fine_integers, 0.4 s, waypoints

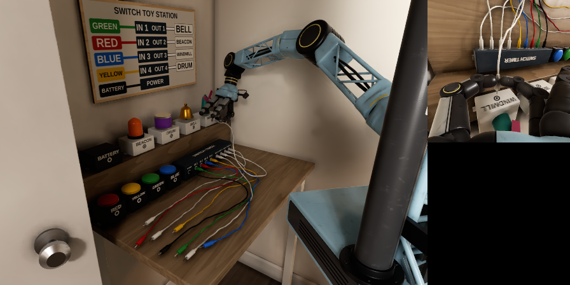R 862 249 165, -27 28 -92, -64 66 39, 3, tips 0 -15 159, 30 124 158, 0 11 161, -30 126 156. Base. Camera -346 504 528, 92 -17 -35, -18 -98 0
86240,24924,16550,11075,-27278,-5524,307,0,-1540,15916,3034,12401,15762,0,1098,16077,-3035,12578,15594,0,0,0

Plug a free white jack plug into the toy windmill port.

86644,25321,16631,11099,-27122,-5393,0,0,957,13908,3034,12670,15509,0,-2500,12981,-3034,12631,15543,2,1,0
